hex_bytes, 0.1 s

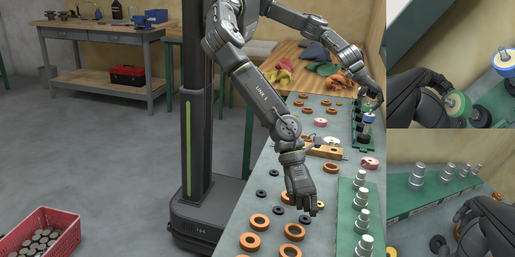R 280 520 625, 21 98 0, 2 0 -100, 26, tips 13 12 91, 13 66 91, 5 36 62, -9 33 55, -18 33 50. L 662 449 1131, 0 100 0, -92 0 40, 36, tips 13 -15 104, 20 -64 105, 5 -63 105, -8 -36 47, -18 -35 43. Base. Camera 563, 0 43 90, 100 0 0

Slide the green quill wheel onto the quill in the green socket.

800800800800800800AC9800800800800800800800800800800800800800800800800800800800800800BB680C7DC7F480080D7F380080D800800800800800800800800800800
